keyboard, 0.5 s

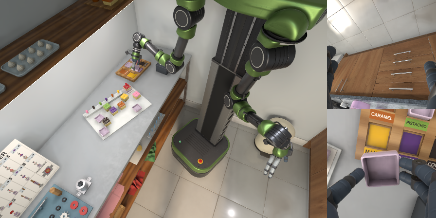R -256 993 1159, -18 98 10, 25 -5 97, 50, tips 0 -34 145, 12 33 147, -12 33 146. L 532 905 300, 8 90 -42, 84 16 52, 126, tips 0 75 145, 12 -74 147, -12 -74 147. Base. Camera 1119, -2 81 59, 100 3 0

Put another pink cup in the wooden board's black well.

R> d20 f26 w112 k3 e12 l4 x15
